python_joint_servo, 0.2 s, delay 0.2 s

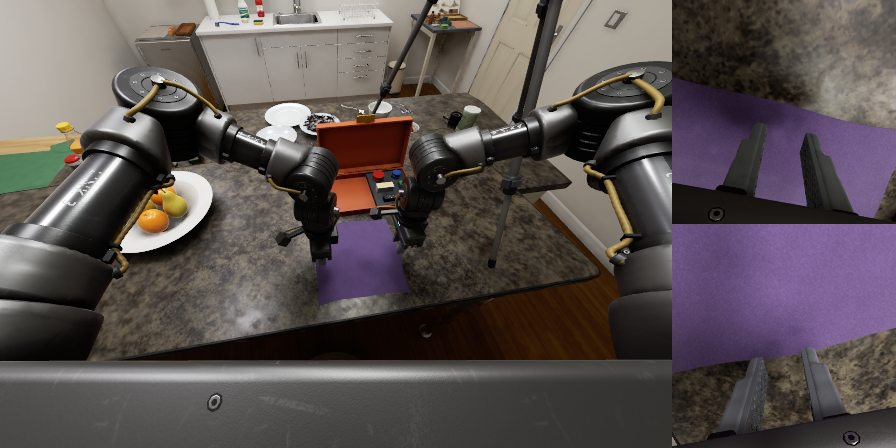R joints 98 24 -118 115 -64 -3 -99, 451 -180 49, 0 0 -100, 99 14 0, 30. L joints 95 3 -113 110 -67 -2 113, 418 40 46, 0 0 -100, 99 14 0, 30. Torso joints 925. Base. Head 0 54. Camera 123 0 602, 59 0 -81, 0 -100 0
right.servo_j([1.716, 0.415, -2.066, 2.009, -1.122, -0.059, -1.732])
right.gripper.move(0.030)
left.servo_j([1.665, 0.054, -1.973, 1.912, -1.167, -0.042, 1.970])
left.gripper.move(0.030)
torso.move(0.925)
base.move(0.000, 0.000, 0.000)
head.move(-0.002, 0.944)

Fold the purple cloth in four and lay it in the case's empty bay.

right.servo_j([1.710, 0.416, -2.067, 2.007, -1.117, -0.065, -1.740])
left.servo_j([1.665, 0.055, -1.973, 1.911, -1.166, -0.042, 1.969])
